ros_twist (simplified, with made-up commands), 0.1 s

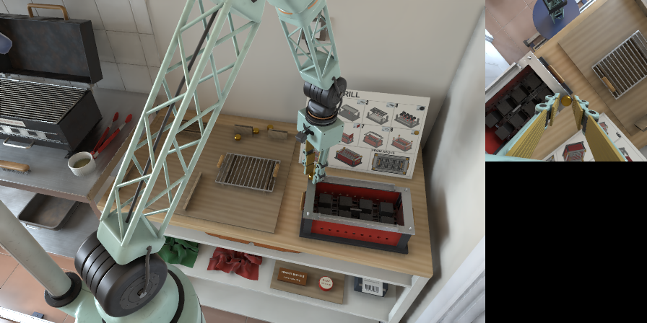R 636 -245 144, 0 0 -100, 61 79 0, 35. Base. Camera -176 -402 1054, 61 32 -72, 41 -91 -5

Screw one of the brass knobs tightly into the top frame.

twist: {linear: {x: 0.000, y: 0.000, z: 0.000}, angular: {x: 0.00, y: 0.00, z: 0.03}}
gripper: {position: 0.000}
cmd_vel: {linear: {x: 0.000, y: 0.000}, angular: {z: 0.00}}
